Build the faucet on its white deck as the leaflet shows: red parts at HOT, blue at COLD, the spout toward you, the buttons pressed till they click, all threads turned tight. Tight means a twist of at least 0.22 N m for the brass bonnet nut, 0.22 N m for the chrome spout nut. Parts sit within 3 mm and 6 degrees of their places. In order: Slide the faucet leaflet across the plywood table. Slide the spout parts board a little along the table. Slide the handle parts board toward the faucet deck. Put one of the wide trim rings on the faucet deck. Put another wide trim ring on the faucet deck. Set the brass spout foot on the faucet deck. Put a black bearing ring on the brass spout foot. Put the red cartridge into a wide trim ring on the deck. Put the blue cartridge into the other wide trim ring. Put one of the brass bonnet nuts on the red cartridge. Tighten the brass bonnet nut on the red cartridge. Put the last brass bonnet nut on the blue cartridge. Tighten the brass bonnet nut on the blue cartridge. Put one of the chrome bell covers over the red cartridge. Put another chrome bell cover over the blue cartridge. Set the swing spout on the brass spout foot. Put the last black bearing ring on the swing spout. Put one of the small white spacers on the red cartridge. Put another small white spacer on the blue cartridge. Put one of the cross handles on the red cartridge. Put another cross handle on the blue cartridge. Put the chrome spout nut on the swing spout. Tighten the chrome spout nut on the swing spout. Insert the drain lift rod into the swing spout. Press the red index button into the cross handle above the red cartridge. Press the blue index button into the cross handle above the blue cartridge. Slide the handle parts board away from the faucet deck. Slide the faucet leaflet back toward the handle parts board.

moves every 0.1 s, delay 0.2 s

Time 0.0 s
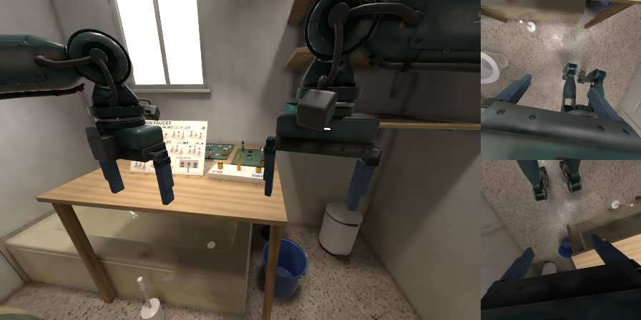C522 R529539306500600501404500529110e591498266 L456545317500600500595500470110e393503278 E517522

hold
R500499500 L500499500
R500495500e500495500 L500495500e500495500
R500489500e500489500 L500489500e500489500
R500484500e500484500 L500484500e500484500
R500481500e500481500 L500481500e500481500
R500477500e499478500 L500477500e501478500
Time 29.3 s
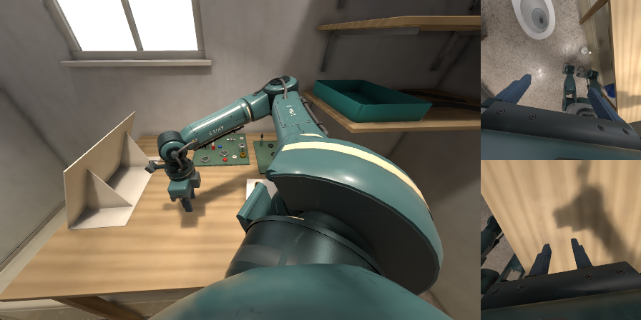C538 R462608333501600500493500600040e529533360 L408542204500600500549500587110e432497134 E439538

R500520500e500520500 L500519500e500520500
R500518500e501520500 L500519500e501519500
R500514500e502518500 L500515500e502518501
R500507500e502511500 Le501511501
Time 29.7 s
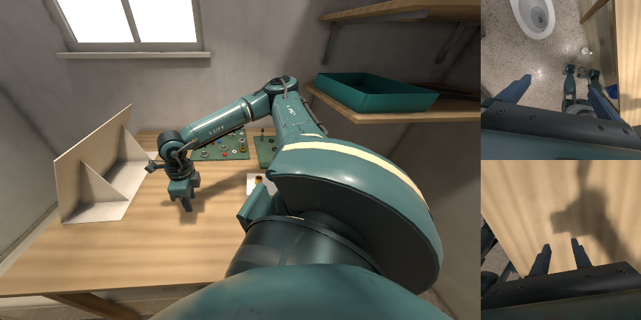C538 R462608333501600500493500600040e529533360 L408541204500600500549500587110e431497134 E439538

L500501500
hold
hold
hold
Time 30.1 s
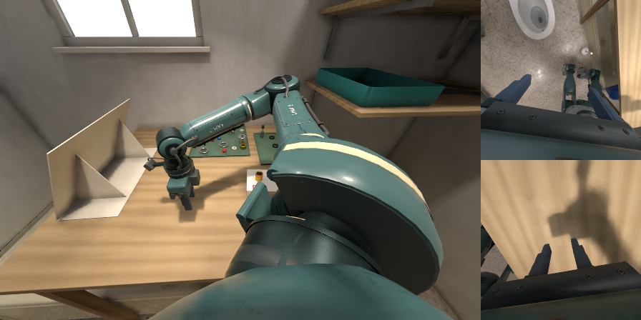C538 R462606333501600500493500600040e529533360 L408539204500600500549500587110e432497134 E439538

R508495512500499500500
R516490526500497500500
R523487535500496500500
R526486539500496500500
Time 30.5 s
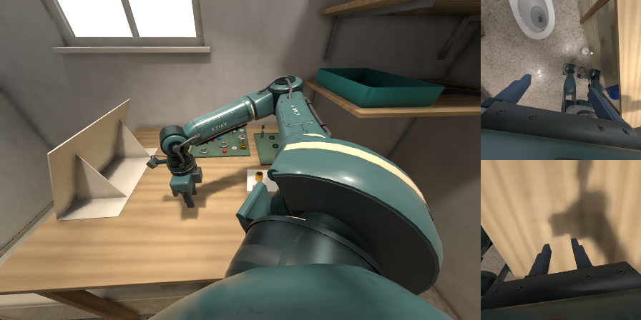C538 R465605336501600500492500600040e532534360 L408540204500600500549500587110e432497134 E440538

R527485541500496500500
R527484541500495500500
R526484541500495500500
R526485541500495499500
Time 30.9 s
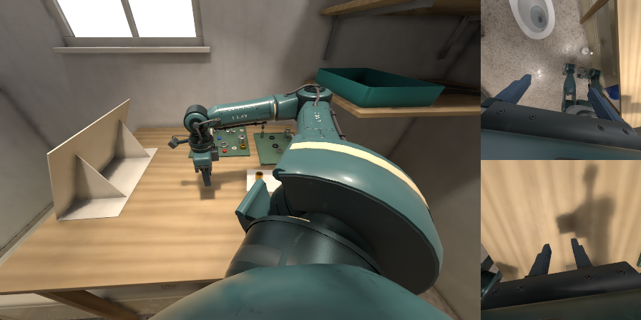C538 R476598353500600500485500599040e549538357 L408540204500600500549500587110e432497134 E439538

R527485541500495499500
R527485541501495500500
R526485541501495500500
R526484541500495499500
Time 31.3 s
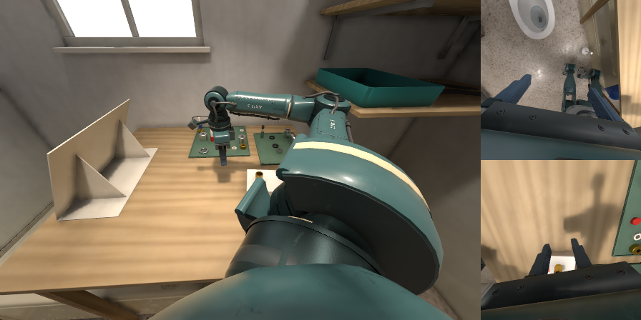C538 R488591371500600499478501598040e559543354 L408540204500600500549500587110e432497134 E439538

R526484541500496499500
R526485540500496500500
R523487535501496500500
R518490528501496500500
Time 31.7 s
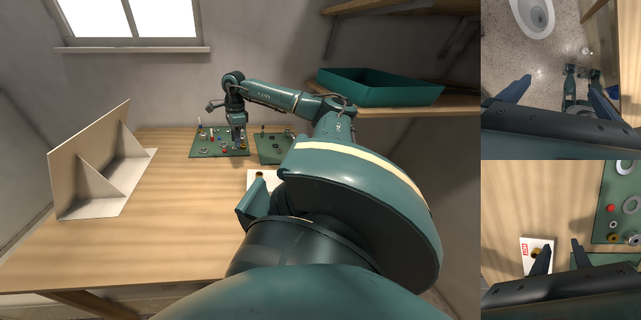C538 R499584389500600499471501596040e562544352 L408540204500600500549500587110e432497134 E439538

R510494516
hold
R500500501
hold
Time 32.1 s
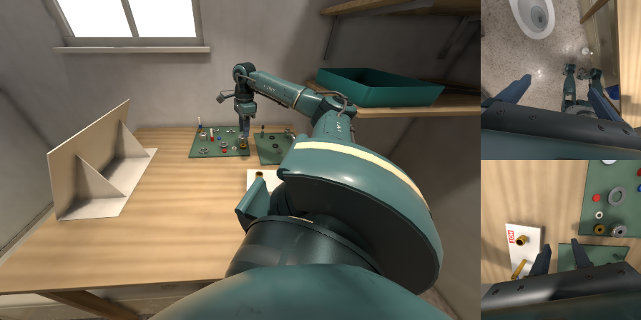C538 R506581399500600499467501594040e562543352 L408540204500600500549500587110e432497134 E439538

B500500499
B500500490
B499500474
B499499456
B499499444
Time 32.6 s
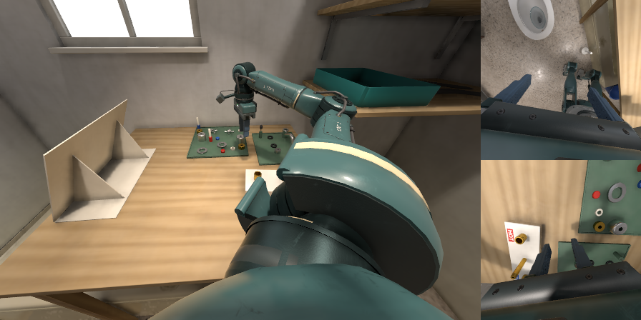C538 R506581399500600500467500594040e561543353 L408540204500600500549500587110e433497133 E440538

B500499438
B500499439
B499499447
B499499461
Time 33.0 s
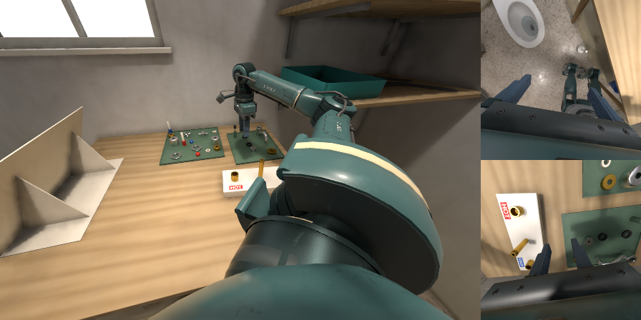C538 R506581399500600500467500595040e559543353 L408540204500600500549500587110e434497132 E439538

B500500479
hold
R499500499500500499500
hold
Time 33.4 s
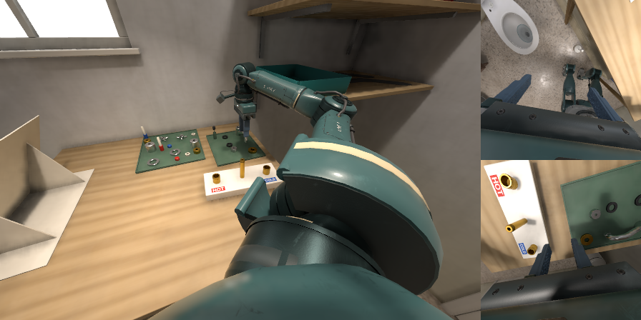C538 R506581399500600500467500595040e562543352 L408540204500600500549500587110e432497134 E439538

hold
hold
hold
R500516505
R499533510500500500482
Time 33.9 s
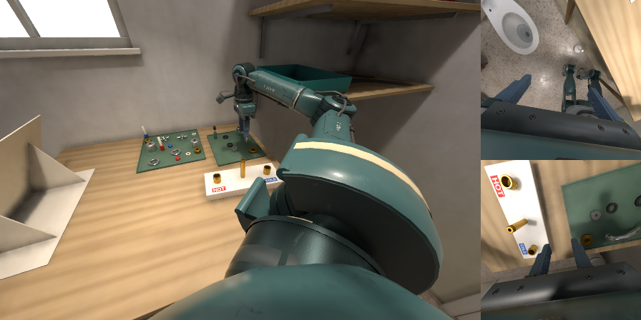C538 R506581399501600500467501595040e562543352 L408540204500600500549500587110e432497134 E439538

R499545513
R499549514
R500546511
R500537508
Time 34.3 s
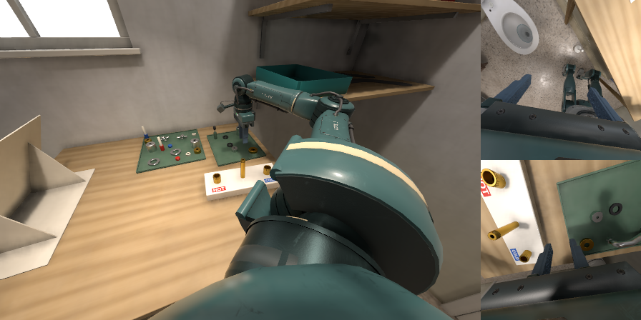C538 R505593403501600499467501595029e561543353 L408540204500600500549500587110e432497134 E439538

R500521504
R500507501
hold
hold
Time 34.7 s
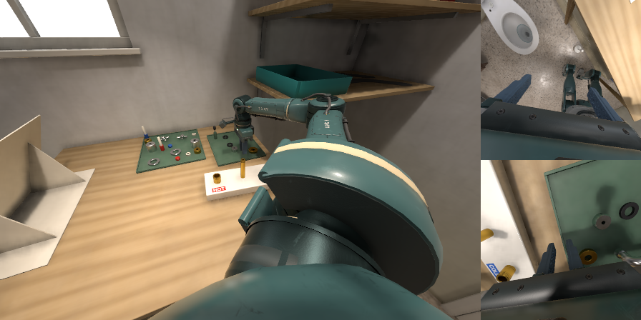C538 R505609406501600499467501595022e558544354 L408540204500600500549500587110e432497134 E439538

hold
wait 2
R499514501501500501500
R498527503501499502500
R499529502
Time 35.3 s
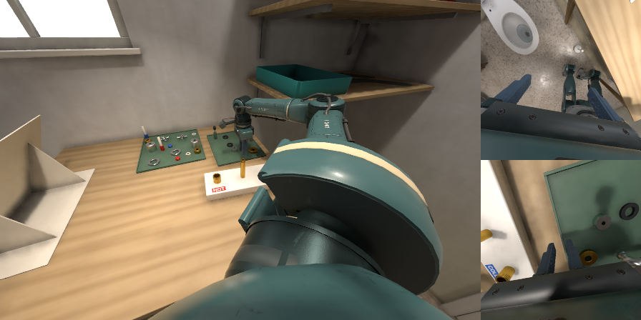C538 R505609406500600500467500595022e558544354 L408540204500600500549500587110e432497134 E439538

R500523501
R500513500
hold
hold
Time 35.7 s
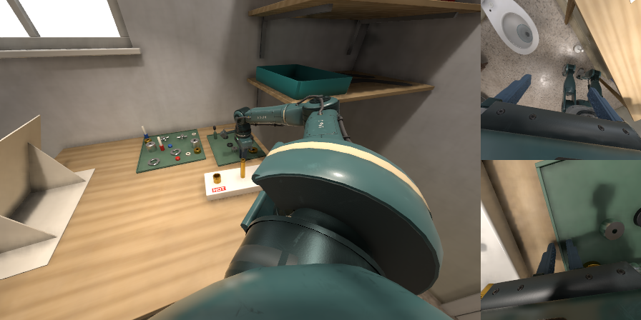C538 R505621407499600500467499594022e556544355 L408540204500600500549500587110e432497134 E439538

R500500500500500500478
hold
hold
hold
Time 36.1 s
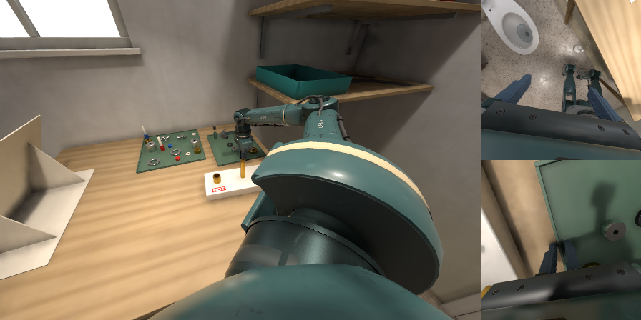C538 R505621407499600501467499594012e555544355 L408540204500600500549500587110e432497134 E439538

hold
hold
hold
hold
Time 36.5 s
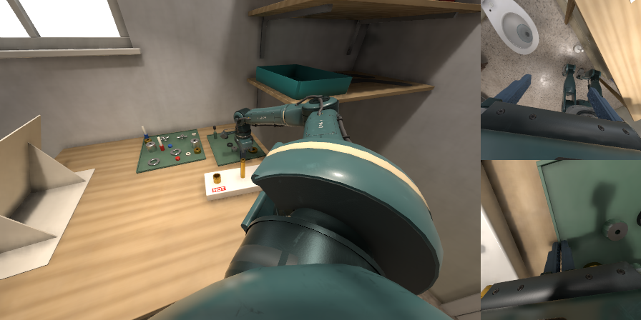C538 R505621407499600501467499594005e555544355 L408540204500600500549500587110e432497134 E439538

R501500495
R503500489
R506500482
R507500479
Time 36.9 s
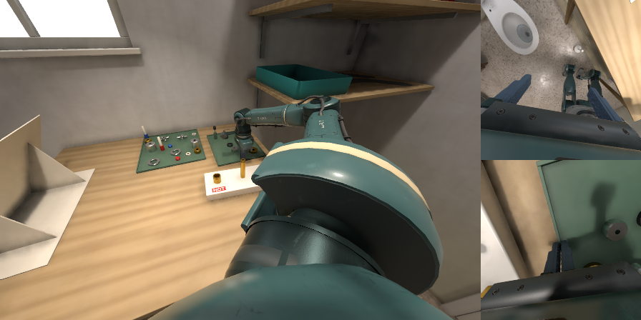C538 R505621406499600501467499594005e556544355 L408540204500600500549500587110e432497134 E439538

R507500481
R505500486
R503500492
hold
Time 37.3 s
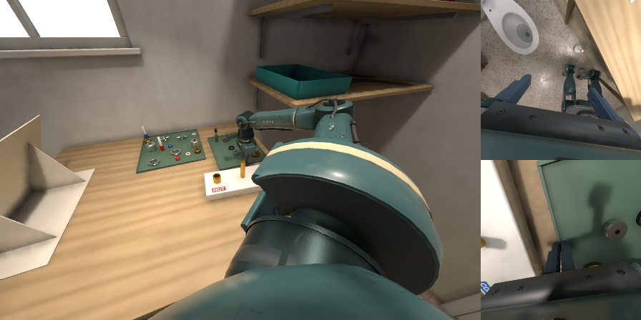C538 R508621398499600501466498594005e563545352 L408540204500600500549500587110e432497134 E439538

hold
hold
R500500499499501500514
hold
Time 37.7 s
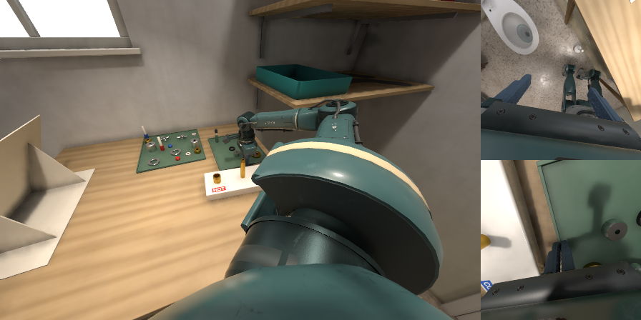C538 R508621397499600501466499594005e565545351 L408540204500600500549500587110e432497134 E439538

hold
hold
R495493500
R487481500501500501500
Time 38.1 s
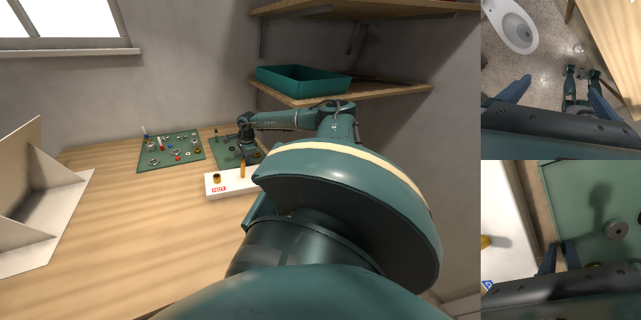C538 R508621397499600500467499594019e564545351 L408540204500600500549500587110e432497134 E439538

R473477500502499503503
R458484499502500504500
R448492499503500504500
R445496499503500504500e466491514 Le500500500
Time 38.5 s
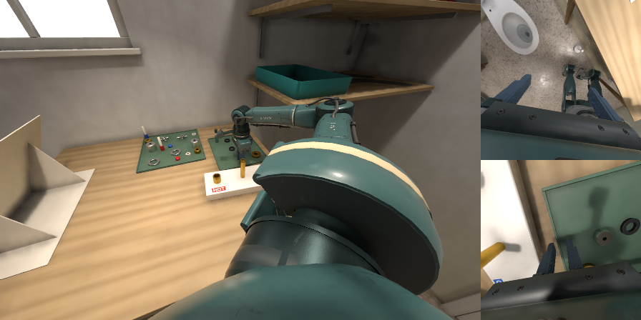C538 R500614397496600502467497594022e563545352 L408540204500600500549500587110e432497134 E439538

R444497498503500505500
R444496499504500505500
R445498498504500505500
R445498499504500505500
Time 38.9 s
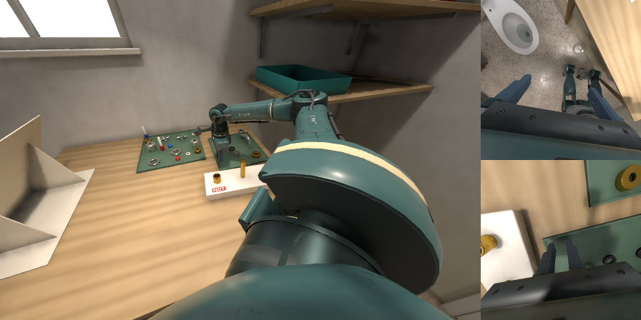C538 R476612396490599507467490594022e548542358 L408540204500600500549500587110e432497134 E439538

R445497499503500505500
R444497499503500505500
R445498498504500505500e457495499
R445497498504500505500e458497496
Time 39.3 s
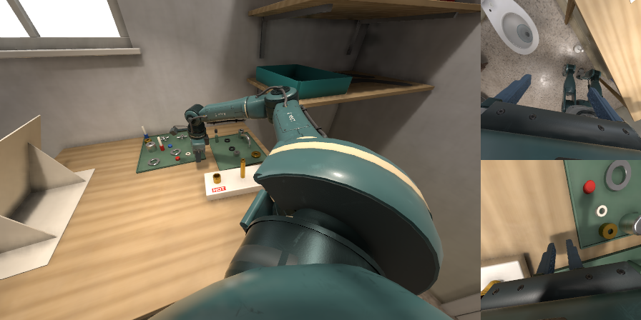C538 R451610395483598512468483593022e531540361 L408540204500600500549500587110e432497134 E439538

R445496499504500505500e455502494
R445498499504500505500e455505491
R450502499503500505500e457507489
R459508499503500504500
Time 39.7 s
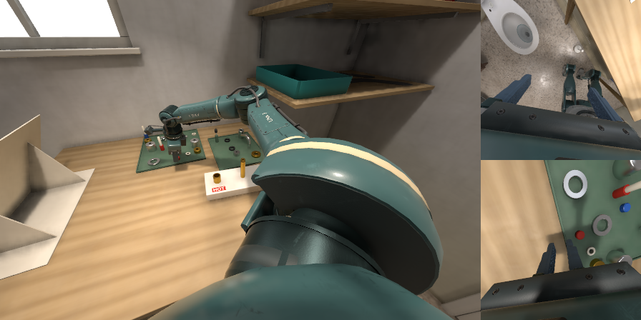C538 R427609395476596517470476592022e511539359 L408540204500600500549500587110e432497134 E439538

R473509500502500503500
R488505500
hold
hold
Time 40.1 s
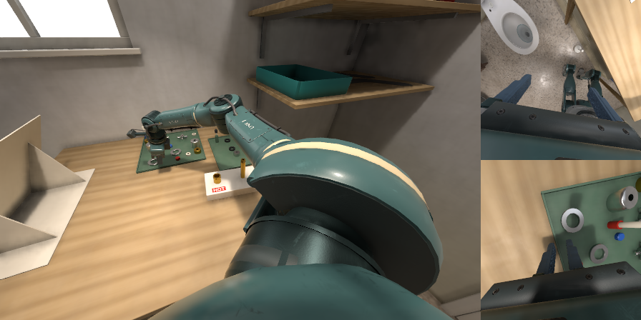C538 R412612394472594520471472592022e495543355 L408540204500600500549500587110e432497134 E439538

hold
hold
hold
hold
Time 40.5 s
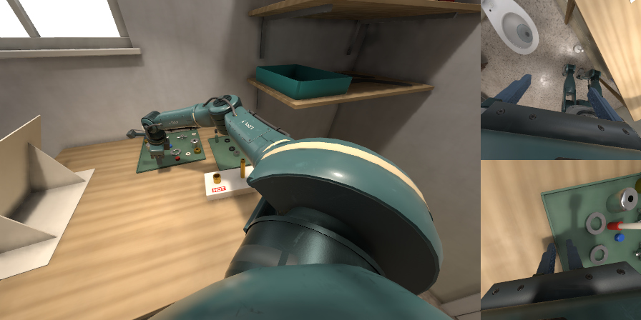C538 R411612394471594520471472591022e494544354 L408540204500600500549500587110e432497134 E439538

R503509500
R505518499
R504519500
R501514500
R500507500
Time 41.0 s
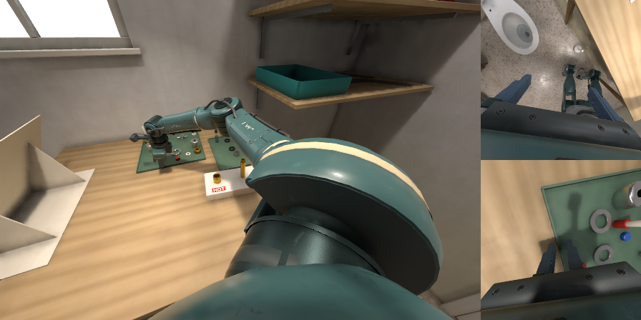C538 R413617394471594520471472591022e495545355 L408540204500600500549500587110e432497134 E439538

R500503500
hold
R500500500501500500478
hold
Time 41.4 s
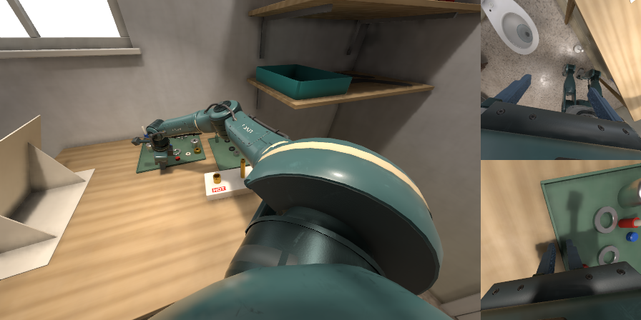C538 R413620394471594520471472591022e495547354 L408540204500600500549500587110e432497134 E439538

hold
hold
hold
hold
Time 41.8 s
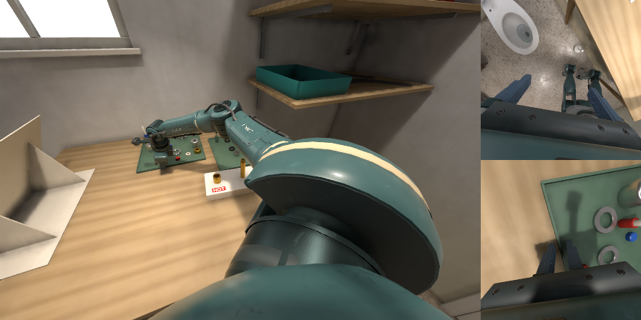C538 R413619394471593521471471591021e495547354 L408540204500600500549500587110e432497134 E439538

hold
hold
hold
hold
R499500493
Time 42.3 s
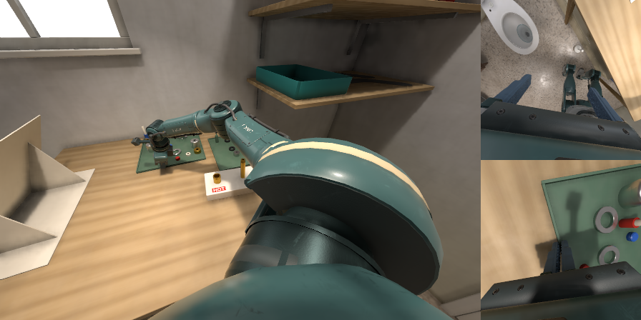C538 R413620394471594521471471591005e495547354 L408540204500600500549500587110e432497134 E439538

R498500484
R496500473
R495500467
R495500464
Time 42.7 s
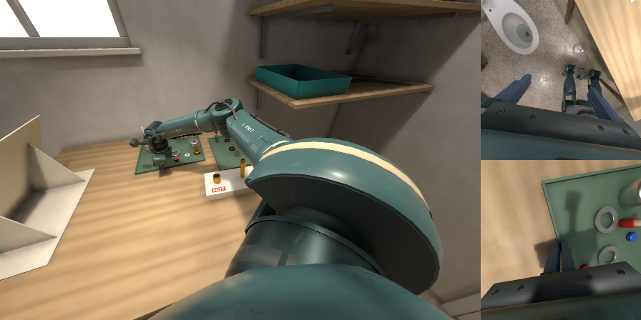C538 R412620390471593521472471591005e496546355 L408540204500600500549500587110e432497134 E439538

R495500463
R495500463
R495500463e495492498 Le500500501
R497500463e496492498
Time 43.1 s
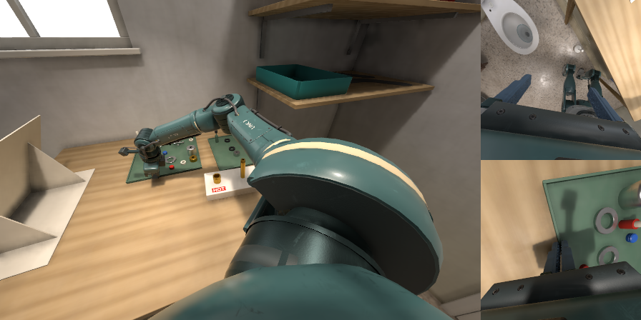C538 R410620376471593521472470591005e496543355 L408540204500600500549500587110e432497134 E439538

R500500463e498494499
R505500464e501494500
R508500465499499500500e501493500
R510500466
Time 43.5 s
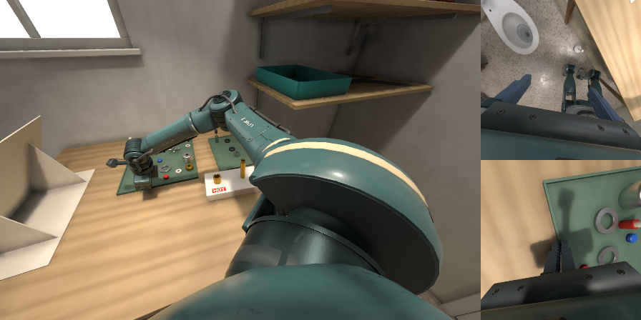C538 R410620361471593521472471591005e495541354 L408541204500600500549500587110e432498134 E439538

R511500466
R512500467
R512500467
R511500467
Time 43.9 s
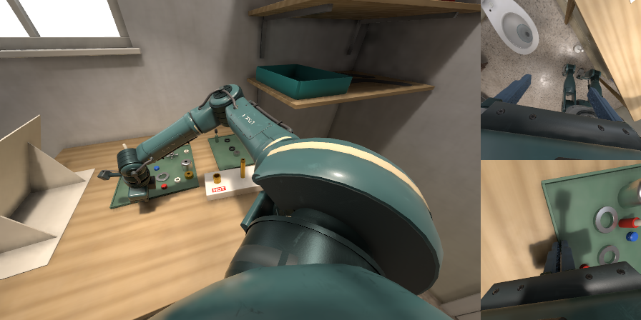C538 R414620346471593521471471591005e496538355 L408540204500600500549500587110e432497134 E439538

R511500467
R511500467
R511500467
R511500467
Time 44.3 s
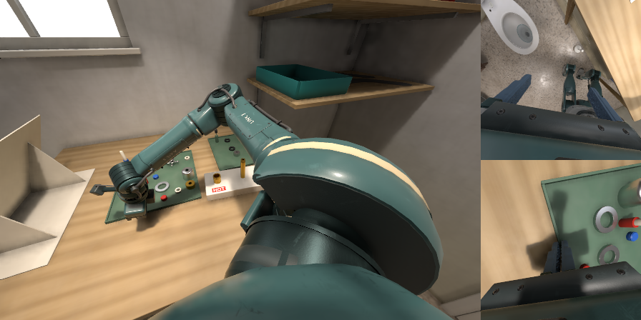C538 R419620332471593521471471591005e495537354 L408540204500600500549500587110e432497134 E439538

R511501467e488498494
R511501467
R511501467
R511501466
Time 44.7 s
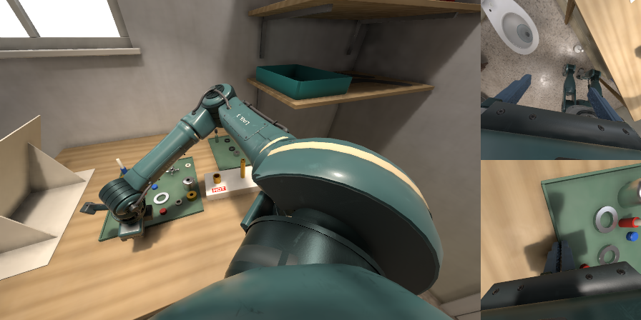C538 R424620318471593521471471591005e491537352 L408540204500600500549500587110e432497134 E439538

R511501466
R512501466
R512501467e481500487
R511501467e479501484
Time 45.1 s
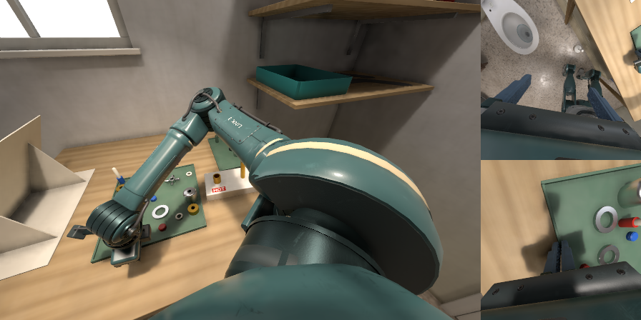C538 R429620304471593521471471591005e485538349 L408540204500600500549500587110e432497134 E439538

R511501467
R511501467
R510501469
R509501473
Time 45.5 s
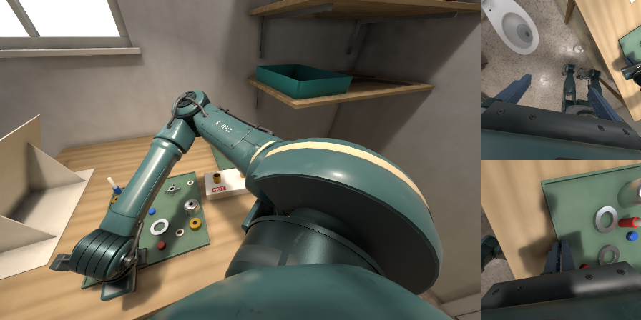C538 R434620290471593521471471591005e476538343 L408540204500600500549500587110e432497134 E439538

R507501480
R504501489
R501501496
hold
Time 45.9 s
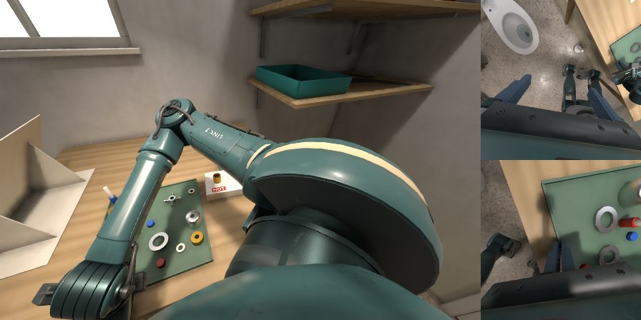C538 R437620280471593521471471591005e469541336 L408540204500600500549500587110e432497134 E439538

hold
R500501500500500500514
R501499501
R501487505499499498500
R502474512498498496540
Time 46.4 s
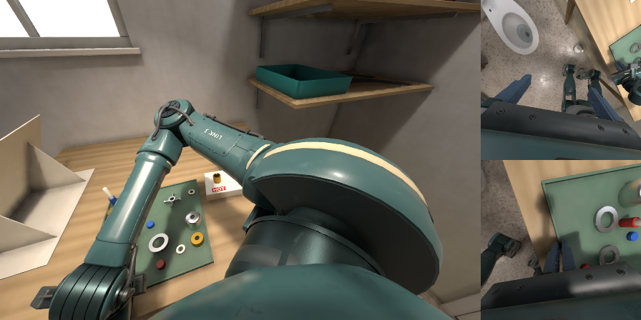C538 R437620279471593520471471591011e469541336 L408540204500600500549500587110e432497134 E439538

R504478526495495493540
R507488539492493489538
R508496545492492486500
R508501544493491486500e540497523
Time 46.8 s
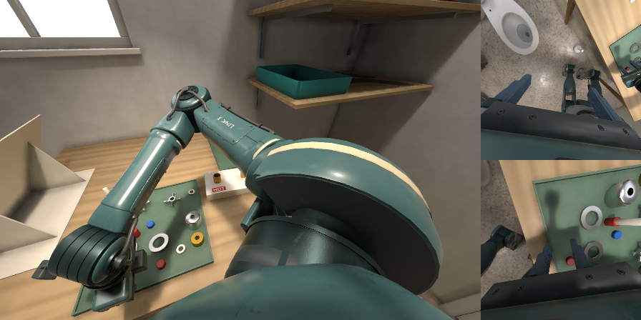C538 R439612288478597514464479591041e477535343 L408540204500600500549500587110e432497134 E439538

R507508537494492488500e527501514
R506511529496494490500
R503508517498497495500
R501504506499499498500
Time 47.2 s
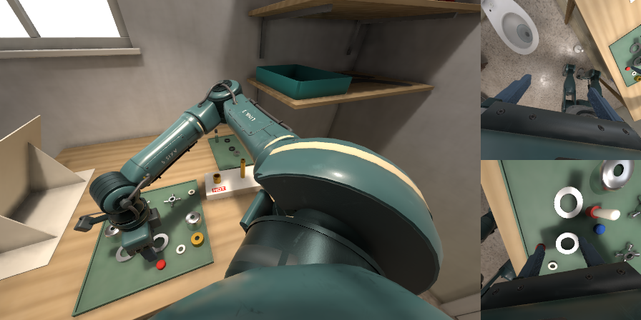C538 R442614305496600502451496587066e494535354 L408540204500600500549500587110e432498134 E439538

R500500500
hold
hold
R500500500
